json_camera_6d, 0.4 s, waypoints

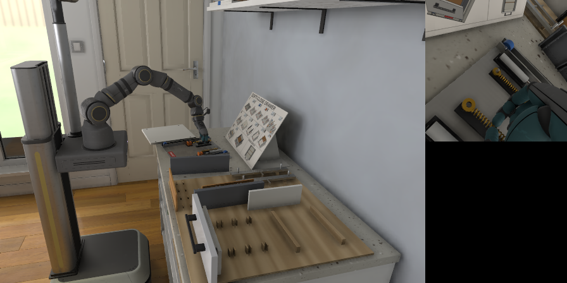R -51 2 1602, -7 80 60, 40 57 -72, 0, tips 15 31 90, 15 48 91, 5 37 54. Base. Camera 627, 2 -93 -37
{"arm": {"position": [-0.051, 0.002, 1.602], "rotation": [0.915, -0.186, 0.359, 0.398, 0.571, -0.718], "gripper": 0.000, "thumb": [0.015, 0.031, 0.090], "index": [0.015, 0.048, 0.091], "middle": [0.005, 0.037, 0.054]}, "base": [0.000, 0.000, 0.000]}

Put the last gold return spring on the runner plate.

{"arm": {"position": [-0.051, 0.013, 1.606], "rotation": [0.913, -0.187, 0.362, 0.401, 0.571, -0.717], "gripper": 0.000, "thumb": [0.015, 0.034, 0.089], "index": [0.016, 0.044, 0.090], "middle": [0.005, 0.037, 0.055]}, "base": [0.000, 0.000, 0.000]}
